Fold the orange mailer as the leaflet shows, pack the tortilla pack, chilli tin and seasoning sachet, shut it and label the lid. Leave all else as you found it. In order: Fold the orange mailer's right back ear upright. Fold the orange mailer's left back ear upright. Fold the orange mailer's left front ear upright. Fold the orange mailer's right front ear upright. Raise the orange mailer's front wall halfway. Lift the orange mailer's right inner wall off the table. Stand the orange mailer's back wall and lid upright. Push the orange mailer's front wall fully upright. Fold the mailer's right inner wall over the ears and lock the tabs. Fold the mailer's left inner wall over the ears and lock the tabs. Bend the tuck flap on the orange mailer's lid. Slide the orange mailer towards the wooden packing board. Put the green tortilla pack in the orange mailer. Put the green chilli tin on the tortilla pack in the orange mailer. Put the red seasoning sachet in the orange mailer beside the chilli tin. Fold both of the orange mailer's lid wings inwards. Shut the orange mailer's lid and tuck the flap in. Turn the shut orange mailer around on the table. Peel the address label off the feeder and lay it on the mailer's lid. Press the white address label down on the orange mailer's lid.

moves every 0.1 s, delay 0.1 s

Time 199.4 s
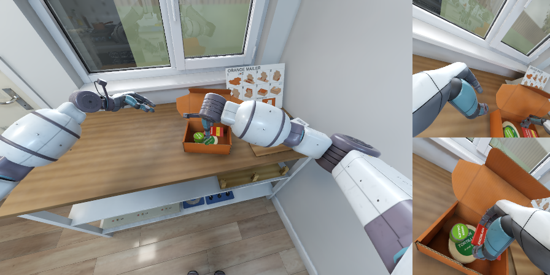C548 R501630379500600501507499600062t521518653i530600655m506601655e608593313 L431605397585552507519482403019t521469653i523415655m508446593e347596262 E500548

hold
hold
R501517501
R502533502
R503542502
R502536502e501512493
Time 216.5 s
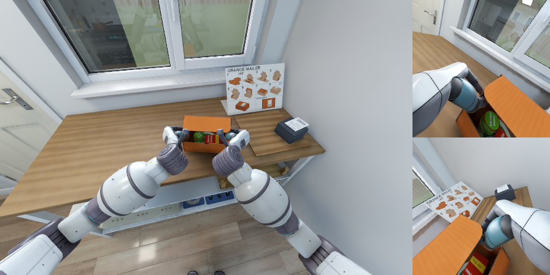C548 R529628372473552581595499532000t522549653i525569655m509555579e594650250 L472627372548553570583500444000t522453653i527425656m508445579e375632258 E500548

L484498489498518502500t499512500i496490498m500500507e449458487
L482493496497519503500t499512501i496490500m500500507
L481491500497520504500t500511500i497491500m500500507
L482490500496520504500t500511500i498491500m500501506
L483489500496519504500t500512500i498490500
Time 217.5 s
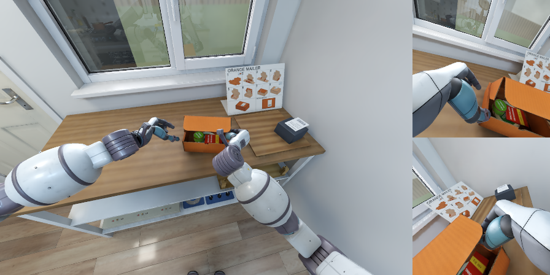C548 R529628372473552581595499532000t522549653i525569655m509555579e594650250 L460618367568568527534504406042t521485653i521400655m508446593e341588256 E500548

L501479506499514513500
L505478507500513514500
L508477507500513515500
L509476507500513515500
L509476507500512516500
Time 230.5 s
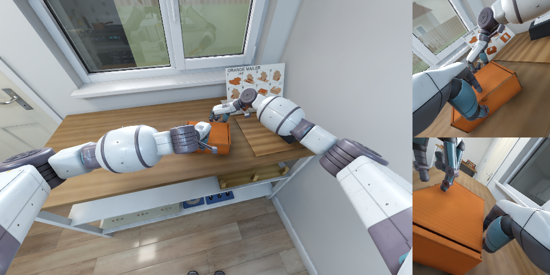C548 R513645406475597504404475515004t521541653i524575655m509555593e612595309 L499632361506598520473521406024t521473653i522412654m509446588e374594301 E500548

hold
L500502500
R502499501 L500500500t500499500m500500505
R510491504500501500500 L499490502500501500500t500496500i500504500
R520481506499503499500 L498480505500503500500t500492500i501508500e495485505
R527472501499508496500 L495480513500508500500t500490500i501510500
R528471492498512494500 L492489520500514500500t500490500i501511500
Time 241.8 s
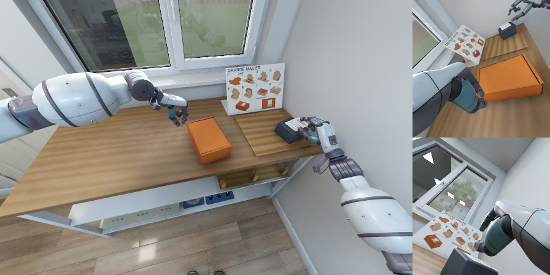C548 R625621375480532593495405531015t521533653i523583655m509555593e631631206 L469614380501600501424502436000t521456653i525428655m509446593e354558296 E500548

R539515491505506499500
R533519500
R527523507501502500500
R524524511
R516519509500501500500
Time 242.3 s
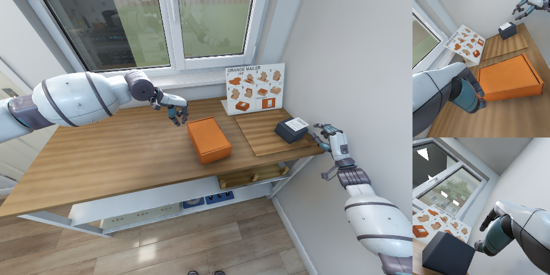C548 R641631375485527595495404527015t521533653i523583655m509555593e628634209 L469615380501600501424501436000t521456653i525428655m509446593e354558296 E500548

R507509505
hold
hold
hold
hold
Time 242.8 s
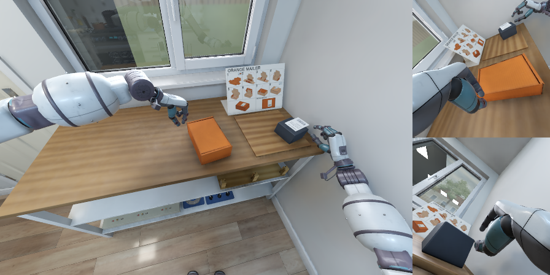C548 R643633376486527595495404527015t521533653i523583655m509555593e627635211 L469615380501600501424502436000t521456653i525428655m509446593e355558297 E500548

R504502506t500502500i500498500
R508504512m500500499
R509504515t501506499i501494499m500500497
R506505515t500501500i500499500m499500500
R502503516t500503499i500497499m500499500
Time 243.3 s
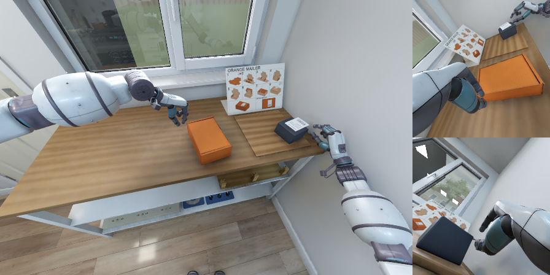C548 R646635382485527595495404527010t522537653i524579655m508554592e628635217 L469615380501600501424501436000t521456653i525428655m509446593e354558296 E500548

R499501516t500498501i500502501m500500502
R498500515t500499501
R497500514
R497500513
R497500513
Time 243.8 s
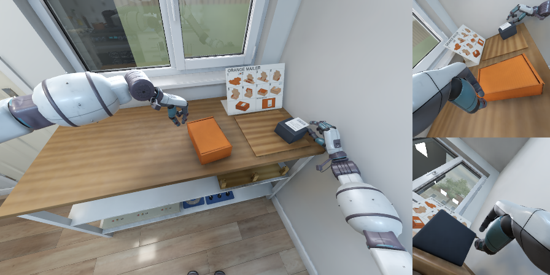C548 R645635389485527595495404527012t521536654i524581655m508554593e628635224 L469615380501600501424501436000t521456653i525428655m509446593e354558296 E500548

R497500513
R498500512
hold
R499500502
hold
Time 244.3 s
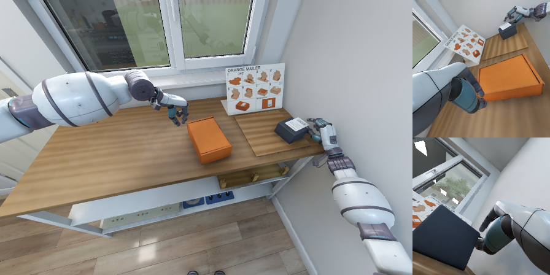C548 R644635394486527595495404527011t521536654i524581655m508554593e627635229 L469615380501600501424501436000t521456653i525428655m509446593e354558296 E500548

hold
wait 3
R499500500
hold
hold
hold
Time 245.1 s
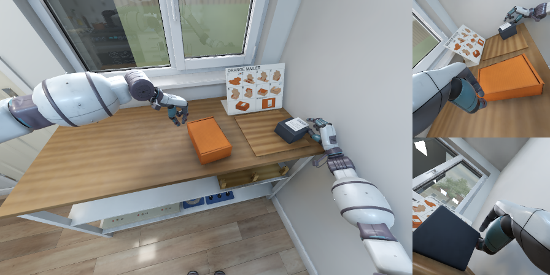C548 R643635394486527595495404527011t521536654i524581655m508554593e627635229 L469615380501600501424501436000t521456653i525428655m509446593e354558296 E500548

R500501501
R499501502t500503500i500496500
R499501502t500506500i500493500
Rt500506500i500493500
Rt500506500i501493500
Rt500505500i501493500
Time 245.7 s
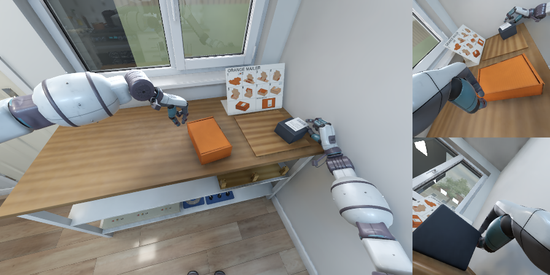C548 R643635394486527595495404527001t521542654i524573656m508554593e627635229 L469615380501600501424501436000t521456653i525428655m509446593e354558296 E500548

Rt500505500i501493500
Rt500506499i501493499
Rt500506499
Rt500502499
Rt501505498i501494498m500500498
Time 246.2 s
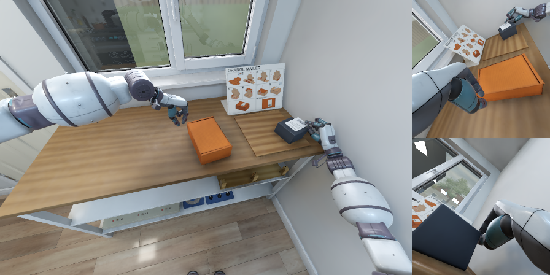C548 R643635394486527595495404527000t521547653i525566655m508554593e627635229 L469615380501600501424501436000t521456653i525428655m509446593e354558296 E500548

Rt501506498i501492498m500499496
hold
Rt501504499i501495498m500500496
Rt501505499m500500496
Rm500500496
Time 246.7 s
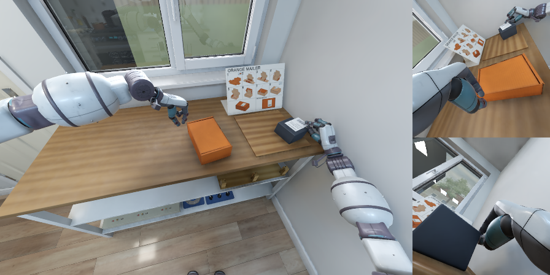C548 R643635394485527595495404527000t521548653i525565655m509554587e627635229 L469615380501600501424501436000t521456653i525428655m509446593e354558296 E500548

Rm500500496
hold
Rt501504499m500501497
hold
R501499501
R502498502
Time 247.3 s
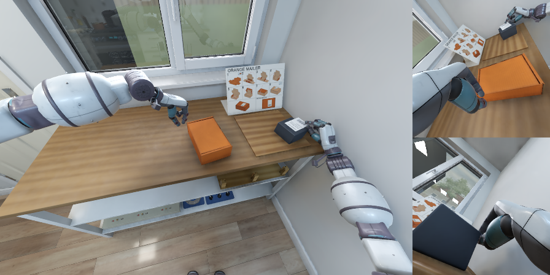C548 R643635394485527595495404527000t521548653i525565655m509555582e627635229 L469615380501600501424501436000t521456653i525428655m509446593e354558296 E500548

R503498502
R504498502t500505498i501494498m500500499
R503498502t500507498i501493498m500500498
Rt500509497i501492498m500501498
Rt500510497i501492497m500501498
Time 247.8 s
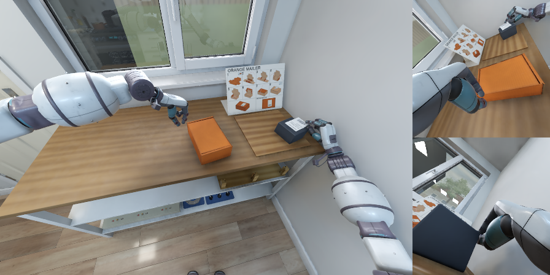C548 R644635395485527595495404527000t522547653i526564655m509555581e628634230 L469615380501600501424501436000t521456653i525428655m509446593e354558296 E500548

Rt500512497i501491497
Rt500512496
hold
Ri502490496
hold
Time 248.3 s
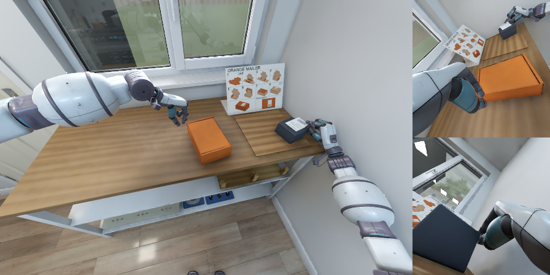C548 R644635395485527595495404527000t521547653i525563655m509556579e628634230 L469615380501600501424501436000t521456653i525428655m509446593e354558296 E500548

hold
hold
hold
hold
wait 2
R498497500500501498500
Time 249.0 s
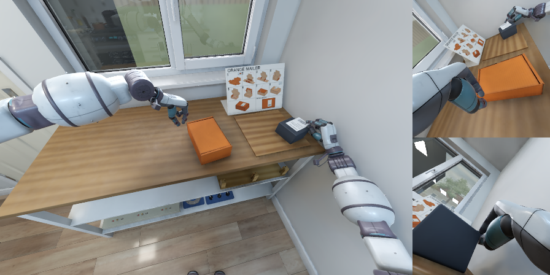C548 R645635395485527595495404527000t521548653i526563655m509556579e628634230 L469615380501600501424501436000t521456653i525428655m509446593e354558296 E500548

R497495500501501496500
R497493500501501495500
R497492500501501495500
R496491500501502494500
R496493500501502495500t504511497i501491497
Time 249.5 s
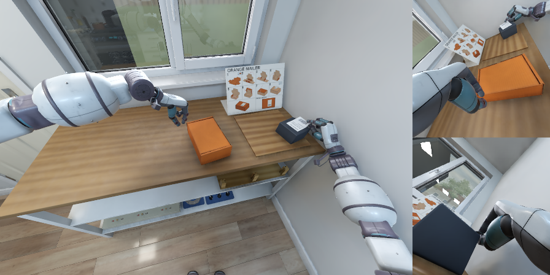C548 R645632395488526596488404525000t519548652i526563654m509556579e628634230 L469614380501600501424501436000t521456653i525428655m509446593e354558296 E500548

R497497500501501497500
hold
hold
hold
hold
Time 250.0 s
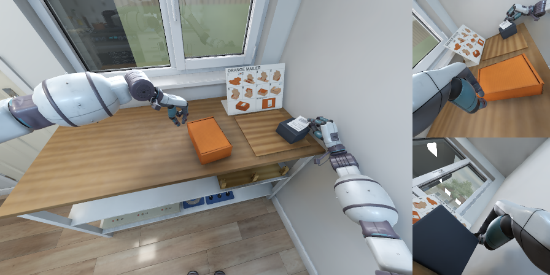C548 R645631395491526596485404524000t519549652i525563655m509556579e628634230 L469615380501600501424501436000t521456653i525428655m509446593e354558296 E500548

hold
R498491500501501497500t505511497
R496482500501501495500t505507498i501494498m500500499
R493475499501501494500t504505499i500497499m501500500
R488475498501501495500t504505499m500499501
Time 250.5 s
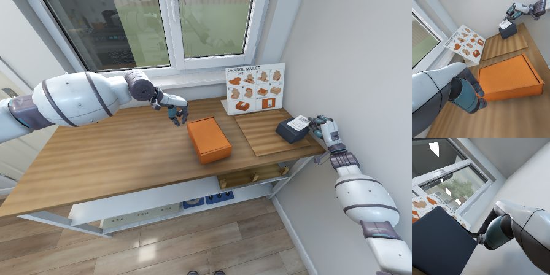C548 R644626395493526596481405524000t520548653i525563655m509556579e630633228 L469615380501600501424501436000t521456653i525428655m509446593e354558296 E500548

R481476496501501496500m500499502
R475476496
R471477495501500499500
R472478495
R481486497501500499500
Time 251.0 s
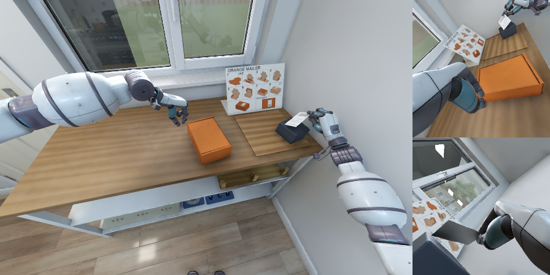C548 R633614393495525597476406523000t520548653i525564655m509555580e629633224 L469615380501600501424501436000t521456653i525428655m509446593e354558296 E500548

hold
Rm500500501
hold
R500500500
hold
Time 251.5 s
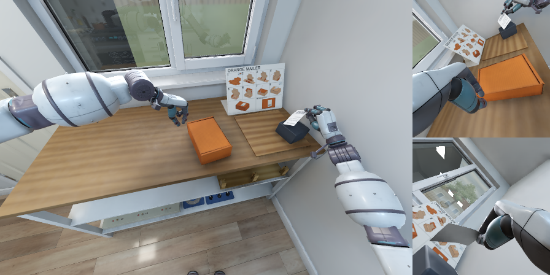C548 R629612393496524597476406522000t520548653i525564655m509555581e629634224 L469615380501600501424501436000t521456653i525428655m509446593e354558296 E500548

hold
Re509492498
Re516486497
Re519483497
Re517484498
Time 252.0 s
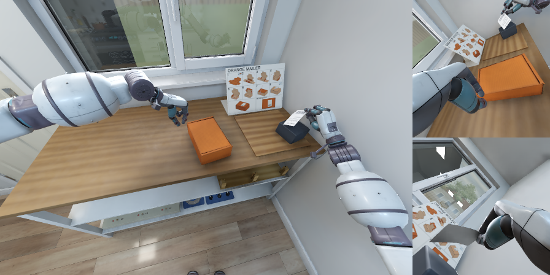C548 R629612393496524597476406522000t520548653i525564655m509555581e634629223 L469615380501600501424501436000t521456653i525428655m509446593e354558296 E500548

Re517483498
Re517482499
Re517482499
Re517481500
Re518479500
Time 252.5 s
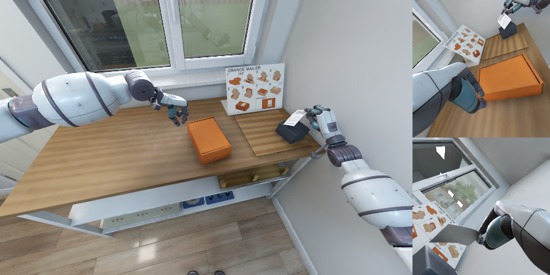C548 R629611393496524597476406522000t520548653i525564655m509555581e642621223 L469615380501600501424501436000t521456653i525428655m509446593e354558296 E500548

Re518477501
R499500500e519475502
Re519474503
Re519472505
Re519469506
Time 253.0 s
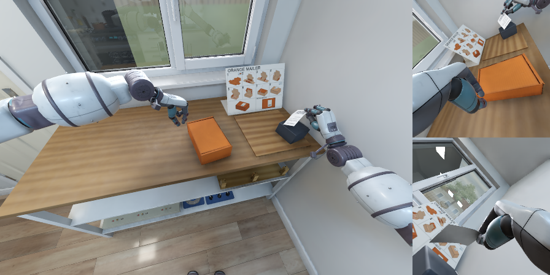C548 R629612393496524597476406522000t520548653i525564655m509555581e652608224 L469615380501600501424501436000t521456653i525428655m509446593e354558296 E500548

Re519467508
R500501500499499500500e519466509
Re518465511
Re516464512
Re514464513
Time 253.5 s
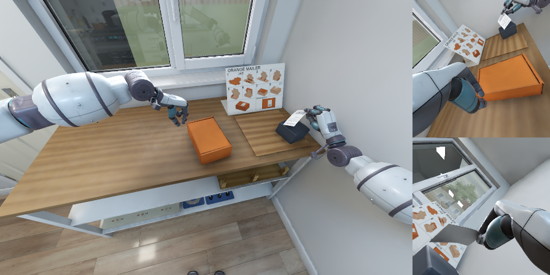C548 R629612393495524597476406523000t520548653i525564655m509555581e661591229 L469614380501600501424501436000t521456653i525428655m509446593e354558296 E500548

Re511468513
Re508475511
hold
R500500500
hold
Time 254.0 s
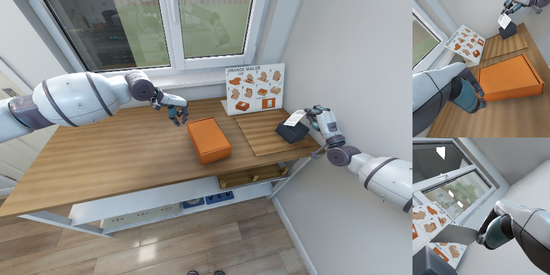C548 R629612393495525597476406523000t520548653i525564655m509555581e664581233 L469615380501600501424501436000t521456653i525428655m509446593e355558296 E500548

hold
hold
R478500498499502503500e498507500
R457501495499503505500e494517499
R444502493498504507500e490526499
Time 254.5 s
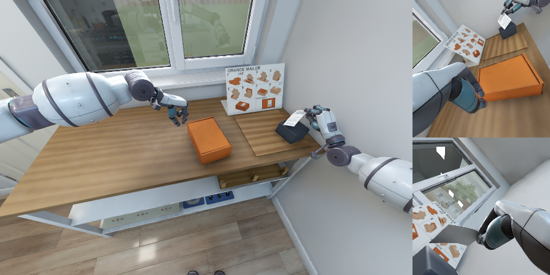C548 R624612392496525597478405524000t520548653i525564655m509555581e663584233 L469615380501600501424501436000t521456653i525428655m509446593e354558296 E500548

R444500494498504507500t505507498i501495498m500500499e488530500
R444501494498503507500t504505499i500497499e485533502
R445502494498503507500t504506498i500495498e482536504
R446500494498503507500i501496499e480536505
R446502494498503507500t504505499e477538508
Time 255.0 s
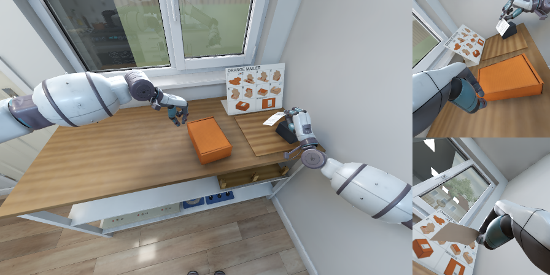C548 R596612389499528596492404528000t521548653i525564655m509555581e655601234 L469614380501600501424502436000t521456653i525428655m509446593e354558296 E500548

R445501494498503507500e474538510
R445501494498504507500m500500501e471538512
R446501494498504507500e469538513
R446502494498503507500
R447502495499503506500
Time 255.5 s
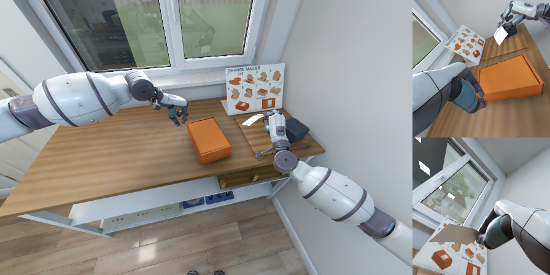C548 R569613386502532595506405532000t521548653i526564655m509555581e640621240 L469615380501600501424501436000t521456653i525428655m509446593e355558297 E500548

R449501496499503506500
R451503496499502505500
R453504496499502504500
R455506497499501503500
R456506498499501503500e464522513
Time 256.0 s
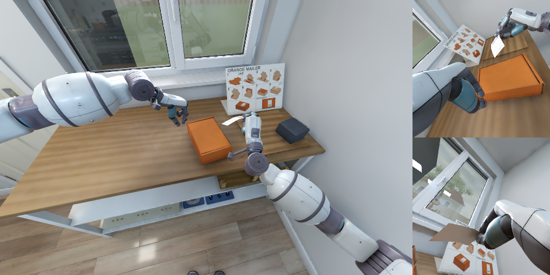C548 R543615384503534594515407534000t521548653i526564655m509555581e620637246 L469615380501600501424501436000t521456653i525428655m509446593e354558296 E500548

R458508499e466519513
R460508499499501501500e467517511
R462509500
R463508500
R463510500
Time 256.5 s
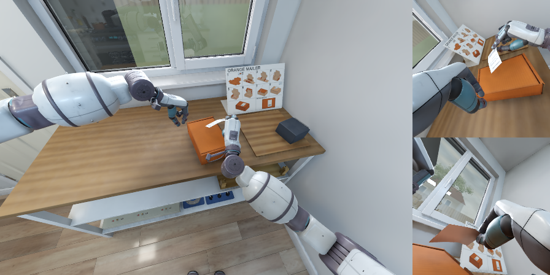C548 R521619384503536593518408535000t521548653i526564655m509555581e603646252 L469615380501600501424501436000t521456653i525428655m509446593e355558296 E500548

R465508500
R477505500
hold
hold
hold
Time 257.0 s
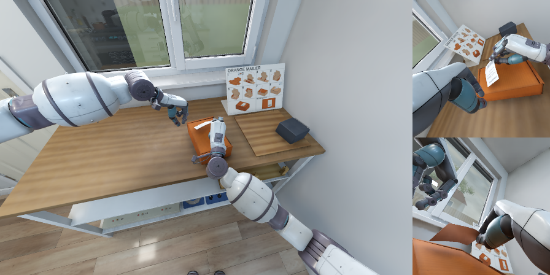C548 R511621384504536593518408535000t521548653i526564655m509555581e595649254 L469615380501600501424501436000t521456653i525428655m509446593e355558296 E500548

hold
hold
R501505500t503504499i500497499m500500501 L520502502
R502509500500499500500t502503499m500500502 L540504504
R504512500500498500500m500500502 L554506505
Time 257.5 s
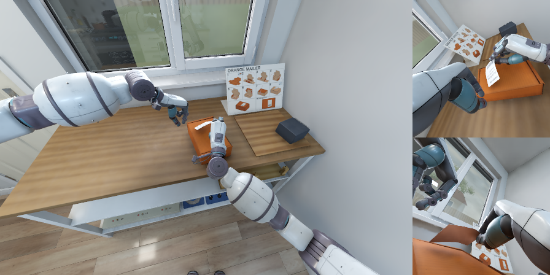C548 R512622384503536593518408535000t521548653i525564655m509555582e596649253 L474615380502600501423502436000t521456653i525428655m509446593e360559302 E500548

R505511500500497499500m500500502 L551507506500500501500e533505531
R502510498500496498500t502503499 L538511504
R500508497500496497500 L522514501
R500505497500497494500 L508514498
R499502498500498490500 L501510498
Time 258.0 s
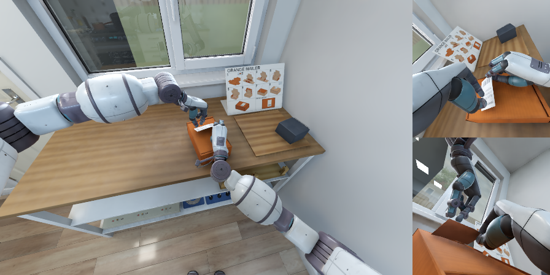C548 R512628383499536593513407536000t521548653i525564655m509555584e600647252 L492621382500600500423500436000t521456653i525428655m509446593e370563311 E500548

R499500499500499489500e511493506 L500507499
R500501499499500489500 L501508499
R500501499500500489500 L501508499
R500500498500499489500 L501507498
R499501498500499489500 L501507497
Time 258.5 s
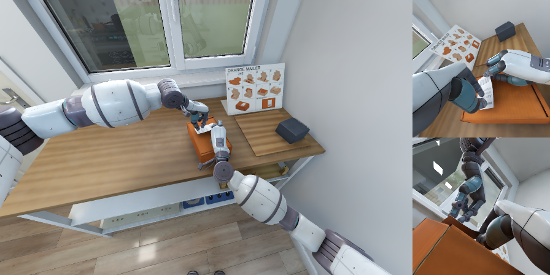C548 R512628382505535593494407536000t521548653i525564655m509555584e605644254 L493624381501600500423501436000t521456653i525428655m509446593e370565310 E500548

R499501498499499489500 L501507497
R500501498499500489500 L501507498
R500501499500500489500 L500507498
R500501499500499489500 L500506498
R500501499500499490500 L500505499
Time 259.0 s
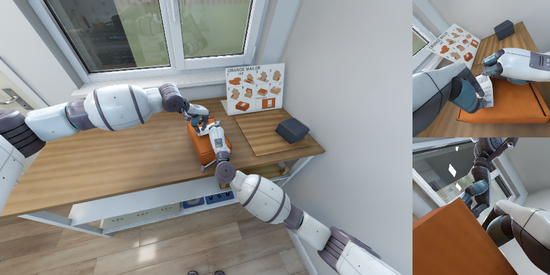C548 R512629381511534593476410536000t521548653i525564655m509555584e609642255 L493628380501600500423501436000t521456653i525428655m509446593e370567310 E500548

R500500499500499493500 L501503499
hold
L500501500
hold
hold
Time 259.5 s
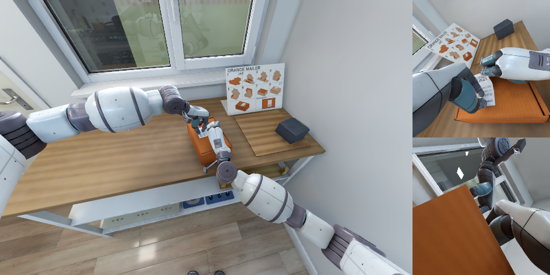C548 R512629381513533593468412536000t521548653i525564655m509555584e610640256 L493629380501600501424501436000t521456653i525428655m509446593e370568310 E500548

hold
hold
L500499500
hold
hold
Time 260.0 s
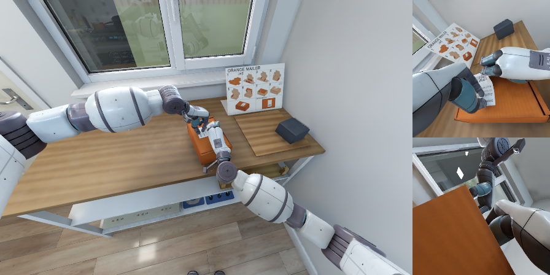C548 R512629381513533593468412536000t521548653i525564655m509555584e610640256 L493629380501600500423501436000t521456653i525428655m509446593e370568310 E500548

hold
R498500500 L499500501
R497500500 L498501502
R497500501 L497501503
L498501503
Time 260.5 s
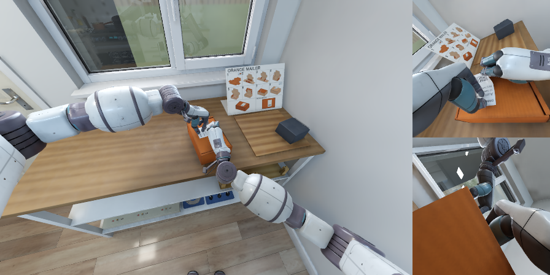C548 R512629381513533593468412536000t521548653i525564655m509555584e610641256 L493629380501600500423501436000t521456653i525428655m509446593e370568310 E500548

L499502502
L500504501
R500501500 L500506500e500499500
L500508500
hold
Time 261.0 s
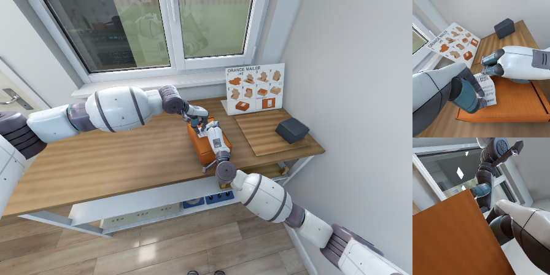C548 R512629382513533593468412536000t521548653i525564655m509555584e609641257 L492630381501600501424501436000t521455653i525428655m509446593e370567311 E500548

Lt500499500
hold
hold
hold
hold
